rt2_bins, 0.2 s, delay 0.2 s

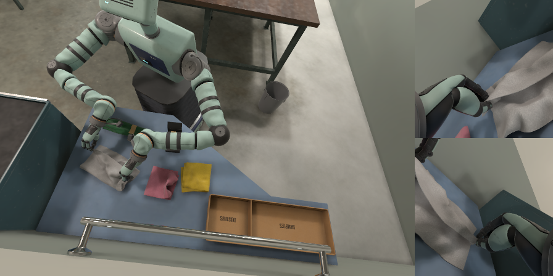R 602 -7 43, 38 -3 -92, 92 1 38, 0, tips 13 37 104, 18 48 106, 4 43 105. L 620 207 43, 22 -7 -97, -97 -1 -22, 0, tips 13 -35 103, 17 -45 105, 4 -43 104. Base. Camera 674 526 875, -43 -13 -90, -49 86 11

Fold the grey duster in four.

0 123 128 126 129 127 128 255 128 128 128 128 128 128 128 128 128 123 128 127 128 128 128 255 128 128 128 128 128 128 128 128 128 128 128 128
